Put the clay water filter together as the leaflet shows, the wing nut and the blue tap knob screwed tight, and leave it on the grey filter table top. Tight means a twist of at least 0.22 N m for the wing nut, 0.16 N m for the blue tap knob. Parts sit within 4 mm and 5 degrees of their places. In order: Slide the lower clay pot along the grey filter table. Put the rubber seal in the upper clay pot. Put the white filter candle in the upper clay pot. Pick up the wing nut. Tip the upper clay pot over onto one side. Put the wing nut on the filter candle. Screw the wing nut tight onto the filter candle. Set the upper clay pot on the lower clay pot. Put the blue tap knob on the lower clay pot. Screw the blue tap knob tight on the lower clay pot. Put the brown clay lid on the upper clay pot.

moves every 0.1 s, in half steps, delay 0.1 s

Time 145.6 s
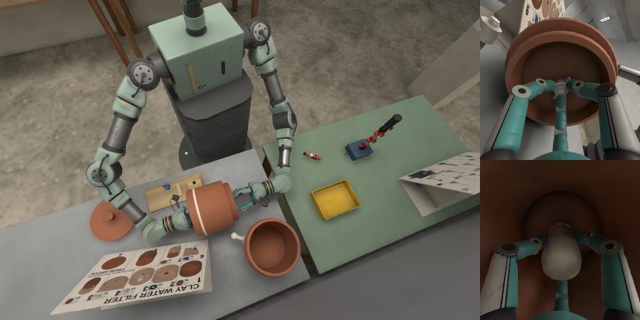C568 R477730288593500537526431433045t500470646i532513647m479518645e386691313 L498729296407500463493402520018t500520644i513491645m486494645e556713387

Rt502525489m519482489 L502496506398500461500
Rt502525489i461483479m519481489 L501496504427500471500
Rt502525489 Li476523478m532510478
Rt502525488 L499498506i480526479m534507478
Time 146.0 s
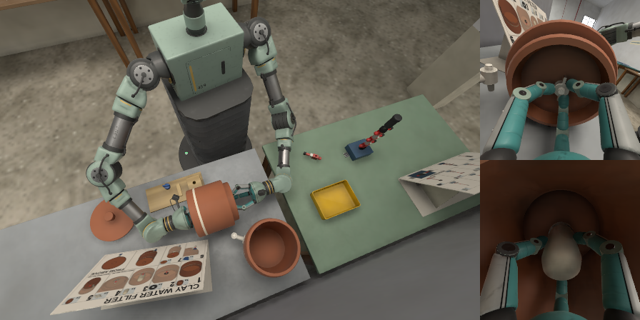C568 R477729288593500537526430433045t500470646i531514647m478517645e386691313 L498729296407499464475428564019t500520644i508487645m483498645e555714386

Rt502525489i460483478m519480488 Lm535506477
Rt502525489 Li481528479m535505478
Rt502525489i461483478 L502494503t500482491i479527479m532505480
Rt502525489 Lt500491496i488512491m514504492
Rt502525489 Lt500501500i499500500m499500500
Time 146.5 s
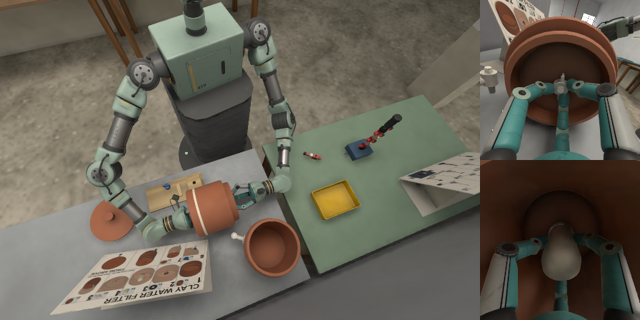C568 R477729288593500537526430433045t500470646i530514647m477517645e386691313 L498730296407500464475430566017t500520644i509487645m486499644e555714387

Rt502525489m520480488 Lt500502500i501499500m498499500
Rt502525489 Lt500503500i503500500m498498500
Rt502525489 Lt500504500i504500500m499498500
Rt502525489i461483478 Lt500503500m499498500
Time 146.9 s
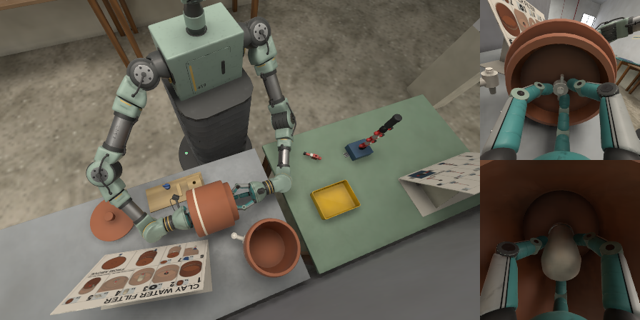C568 R477729288593500537526430433045t500470646i529515646m476516645e386691313 L498729296407499464475430566023t500522644i510484645m482499645e555714387

Rt502525488m521480487 Lt500499500i503501500
Rt502525488i462481477m522481487 Lt500496500
Rt502525488 L502498503m500498500
Rt502525489i463481478 Lt500498500
